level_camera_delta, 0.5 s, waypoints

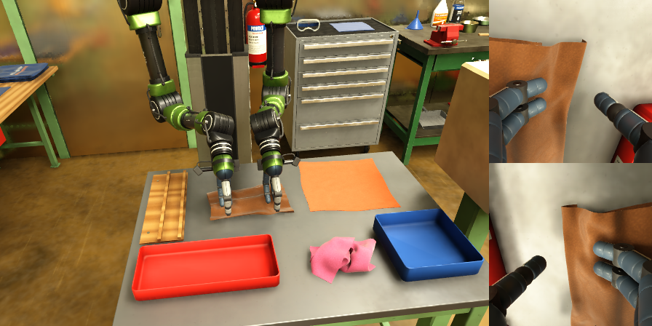R -77 671 817, 4 95 -30, -15 30 94, 48, tips 0 -34 145, 12 31 146, -12 31 146. L 62 674 832, 4 95 -31, 16 -31 -94, 49, tips 0 34 146, 12 -32 146, -12 -32 147. Base. Camera 1560, -2 54 84, 100 4 0

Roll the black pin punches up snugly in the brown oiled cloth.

R498502513500500500503t500500500i500503501m500503501 L497501518500500500501t500500500i500498501m500499500 B500500500
